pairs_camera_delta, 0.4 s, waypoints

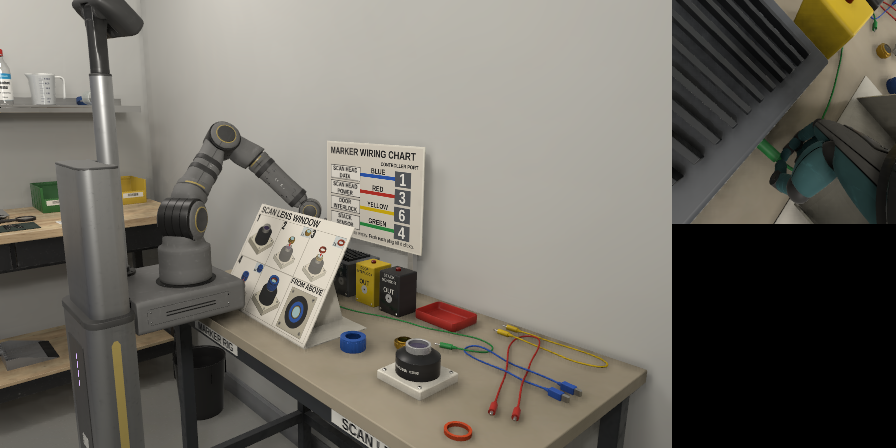R -69 166 1594, -31 72 62, 50 68 -54, 0, tips 15 32 90, 16 45 91, 6 38 53. Base. Camera 531, 0 -98 -21

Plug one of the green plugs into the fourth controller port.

position x=+9 y=-2 z=+8 rotation rx=+0.0 ry=-0.1 rz=-0.1 thumb thumb_x=+3 thumb_y=+19 thumb_z=-13 index index_x=+4 index_y=-18 index_z=-13 middle middle_x=+0 middle_y=+0 middle_z=+0 | base forward=+0 left=+0 turn_left=+0.0
